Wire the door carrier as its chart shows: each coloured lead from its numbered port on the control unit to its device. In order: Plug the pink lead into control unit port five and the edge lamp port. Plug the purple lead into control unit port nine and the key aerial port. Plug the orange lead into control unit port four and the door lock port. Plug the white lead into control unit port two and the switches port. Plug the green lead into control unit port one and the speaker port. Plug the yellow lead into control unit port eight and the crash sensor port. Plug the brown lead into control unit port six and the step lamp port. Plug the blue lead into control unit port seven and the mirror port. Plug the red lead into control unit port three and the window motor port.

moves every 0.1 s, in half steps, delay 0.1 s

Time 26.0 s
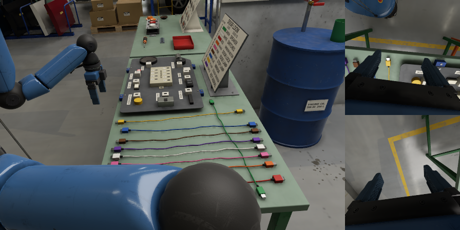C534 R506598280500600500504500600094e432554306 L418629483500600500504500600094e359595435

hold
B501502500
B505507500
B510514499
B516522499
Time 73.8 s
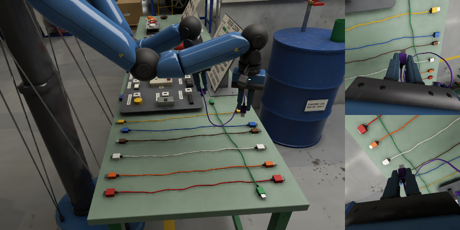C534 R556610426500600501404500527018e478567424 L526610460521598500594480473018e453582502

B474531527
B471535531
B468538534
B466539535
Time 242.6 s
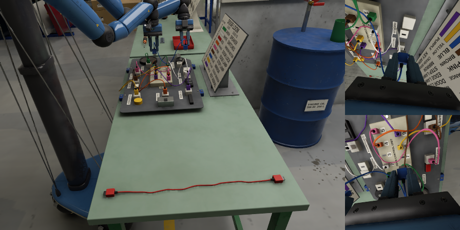C534 R474611574500600499400500495023e425570513 L516610586502588453600500504023e439571593

R507524495520496503500 L499512498494500499500
R513542491537494508500 L498524497490502500500
R515544487545496508500 L498530497488500501500
R516534484547500504500 L500528493487500499500
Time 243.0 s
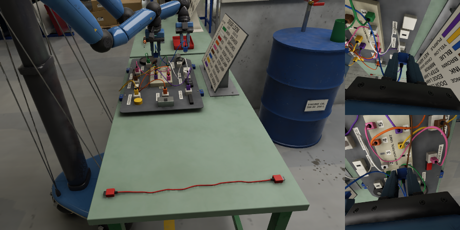C534 R476617572496598518400497492023e425574507 L516614585501586449600500503023e439571593

R516522484547502501500 L498528494489500498500
R514514485546504499500 L497530495489500498500
R512518489536506499500 L497534492492498499500
R509528496525508497500 L500540486494498499500
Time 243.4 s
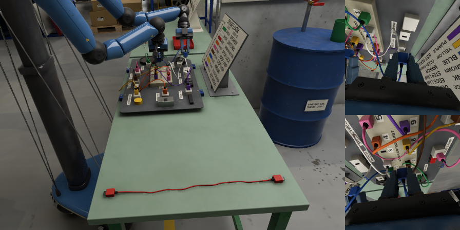C534 R479622569495586550400499493023e420581493 L516621584502581441600500504023e438571594

R506544505513504498500 L502550479
R504554512 L504556478
R503546510 L504546482
R500532507 L502530489
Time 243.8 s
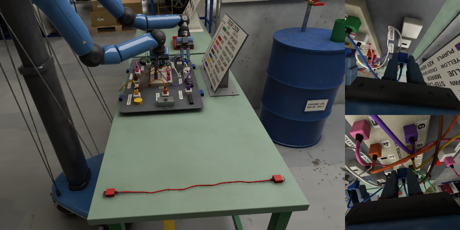C534 R481632570497582558400500495023e417582489 L516632579503580440600500504023e439571593

R492520506 L500516493
R482510506 L498508497500500500500
R473504507
R468502510 L500500500
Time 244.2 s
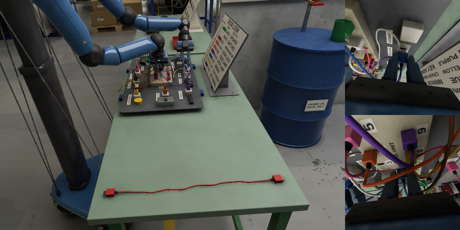C534 R477636572497582557400500495023e416583489 L516636578503580440600500504023e440570593

R466500512 L500500500
R470498509
R481500501
R495500496
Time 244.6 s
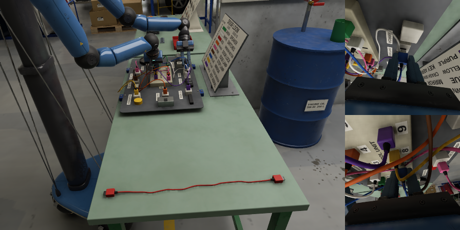C534 R472636574498582557400500496023e413584488 L516636578503580440600500504023e440570593

R507498490
R517498486
R513498491
R505500497
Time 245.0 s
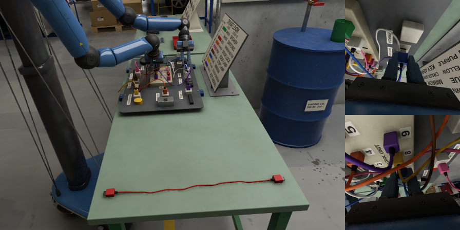C534 R474636572497582558400500495023e413584488 L516636578503580440600500504023e440570593

hold
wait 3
R498498501
R498498501500502500500 L498504501
R498502501 L497506500
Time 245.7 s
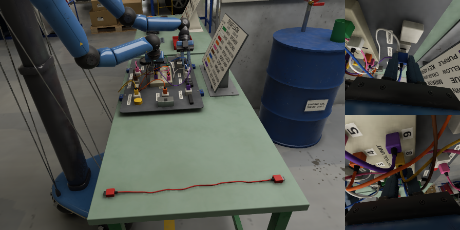C534 R474636572497582557400500495023e413584488 L516636578503580440600500504023e440570593

R498508501 L497508500
R500510500 L498510501
R499510498 L500510500
L500510500
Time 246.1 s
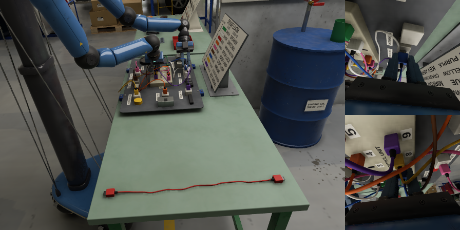C534 R474637572498582558400500496023e413584488 L516637578503580440600500504023e440570593

hold
hold
hold
R500514500 L500514500
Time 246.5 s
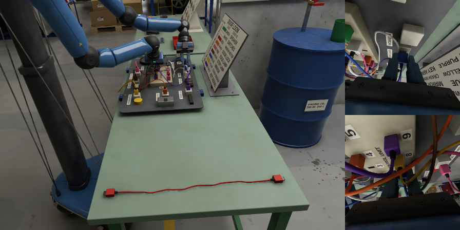C534 R474637572498581558400501496023e413584488 L516638578503580439600500504023e440569593

R499520498 L500520500
R499522498 L499524498
R500526500 L499526498
hold
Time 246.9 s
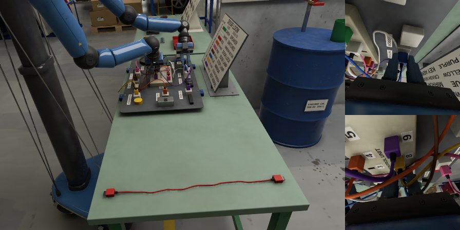C534 R474638572499581559400501497023e413584488 L516639578504579439600499505023e441569594

R500518500
R499510498 L502508499
R499500498 L500498500
R499498498 L500496500
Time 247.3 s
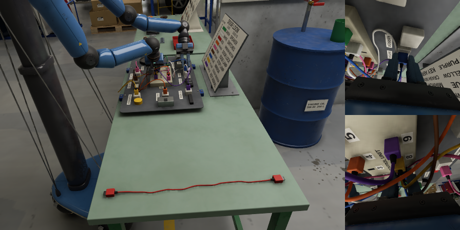C534 R474638572498581559400501497023e413584488 L516639578503579439600499504023e441569594

R499498498
hold
hold
L500498500
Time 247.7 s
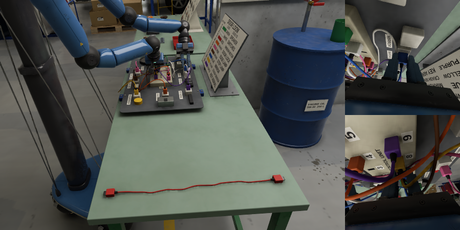C534 R474638572498582558400500496023e413584488 L516639578503580440600500504023e440570593

R500500500 L500500500
hold
hold
R499506498
